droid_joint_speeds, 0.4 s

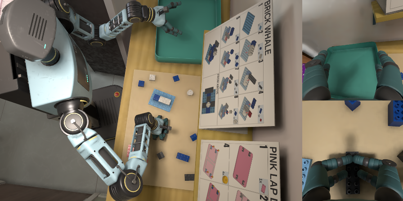R joints 80 69 -124 127 -153 66 21, 394 -311 18, 41 -23 -88, -49 -87 0, 0, tips 19 -6 110, 19 7 109, -19 18 110, -19 -19 109. L joints 17 3 -14 125 -5 -80 82, 577 154 277, 88 -7 -47, -22 -93 -28, 112, tips 19 66 131, 19 -66 131, -19 -66 131, -19 66 131. Torso joints 730. Base. Camera 308 -390 1147, 5 22 -97, 96 -27 -1

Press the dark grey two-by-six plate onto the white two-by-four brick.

[0.01, 0.02, 0.01, 0.02, 0.01, 0.01, -0.02, 1.00, 0.000, -0.003, -0.004, 0.000, 0.004, -0.003, 0.000, -0.006, -0.005, 0.000, 0.005, -0.003, 0.00, 0.00, 0.00, 0.00, 0.00, 0.00, 0.00, 0.00, 0.000, 0.000, 0.000, 0.000, 0.000, 0.000, 0.000, 0.000, 0.000, 0.000, 0.000, 0.000, 0.000, 0.000, 0.000, 0.000]
